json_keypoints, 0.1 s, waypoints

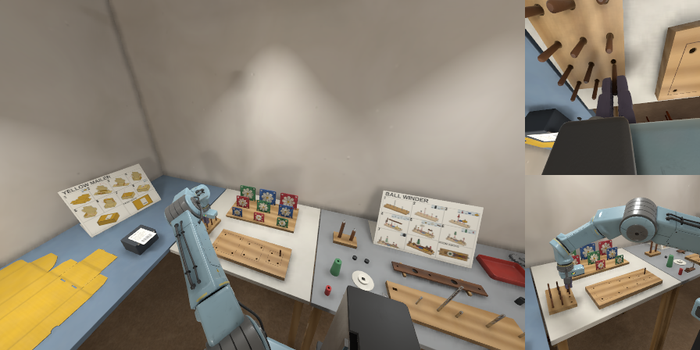R 534 -493 84, 0 0 -100, -100 -1 0, 6. Base. Camera -29 99 817, 30 -82 -50, -94 -34 0
{"arm": {"points": [534.3, -492.6, 203.8, 547.5, -492.5, 83.8, 521.2, -492.6, 83.7]}, "base": [0.0, 0.0, 0.000]}

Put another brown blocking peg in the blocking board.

{"arm": {"points": [535.7, -491.9, 229.4, 545.7, -492.3, 109.4, 525.7, -492.4, 109.4]}, "base": [1.0, 0.0, 0.000]}
